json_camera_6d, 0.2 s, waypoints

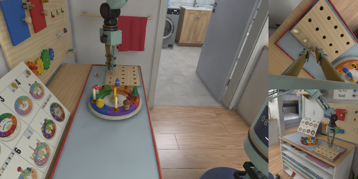R -152 -146 1143, -6 85 52, 68 42 -61, 23. Base. Camera 557, 6 -85 -52
{"arm": {"position": [-0.152, -0.146, 1.143], "rotation": [0.735, -0.317, 0.600, 0.676, 0.417, -0.607], "gripper": 0.023}, "base": [0.000, 0.000, 0.000]}

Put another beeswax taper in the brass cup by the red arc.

{"arm": {"position": [-0.152, -0.145, 1.143], "rotation": [0.735, -0.317, 0.600, 0.676, 0.418, -0.607], "gripper": 0.009}, "base": [0.000, 0.000, 0.000]}
